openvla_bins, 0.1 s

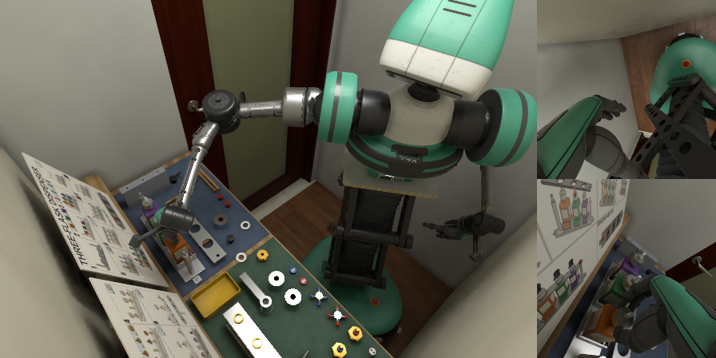R -282 163 971, 1 65 76, -58 -61 54, 27, tips 15 23 124, 24 65 126, 5 66 125, -10 43 56, -22 41 51. L 585 180 1182, -66 -1 75, -70 -38 -61, 96, tips 15 12 123, 21 -106 124, 4 -106 125, -13 -107 122, -28 -104 102. Base. Camera 1846, 0 -66 -76

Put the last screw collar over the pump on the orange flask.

128 128 128 128 103 100 86 128 125 128 128 130 128 128 131 128 128 128 128 128 128 128 128 128 128 128 128 128 255 128 128 128 128 128 128 128 128 128 128 128 128 128 128 128 128 128 128
